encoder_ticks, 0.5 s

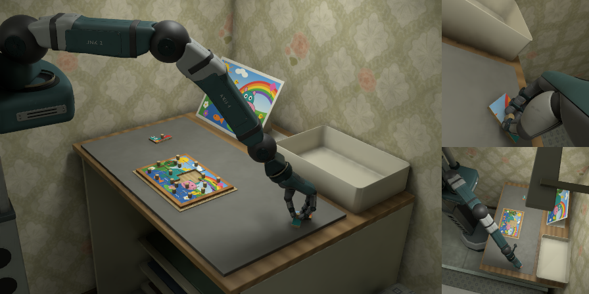R joints 32 83 62 -2 0, 651 -350 37, 0 0 -100, 85 -52 0, 5, tips 15 34 124, 22 56 126, 4 53 125. Torso joints 808. Camera -152 -1271 850, 46 77 -45, 86 -50 2
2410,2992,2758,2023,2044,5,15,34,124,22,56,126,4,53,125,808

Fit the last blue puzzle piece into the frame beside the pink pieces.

2402,2845,2970,1980,2273,0,16,40,123,21,51,124,4,53,124,808
